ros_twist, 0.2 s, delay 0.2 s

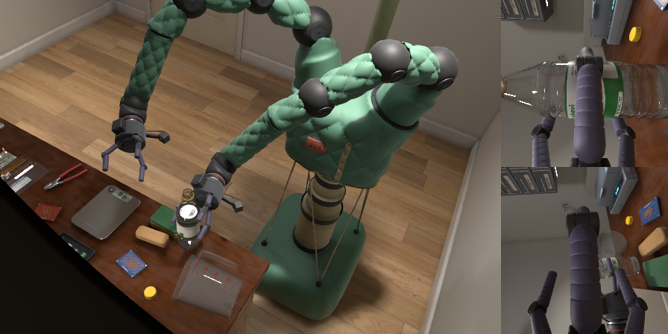R 619 -410 202, 80 59 -9, 23 -45 -86, 102. L 631 -204 122, 98 20 0, 10 -49 -87, 82. Camera 1156 185 1034, -63 -29 -72, -49 87 8

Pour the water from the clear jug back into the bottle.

right_twist: {linear: {x: 0.000, y: 0.000, z: 0.000}, angular: {x: 0.00, y: 0.00, z: 0.00}}
right_gripper: {position: 0.102}
left_twist: {linear: {x: -0.004, y: 0.001, z: -0.016}, angular: {x: 0.00, y: 0.00, z: 0.00}}
left_gripper: {position: 0.073}
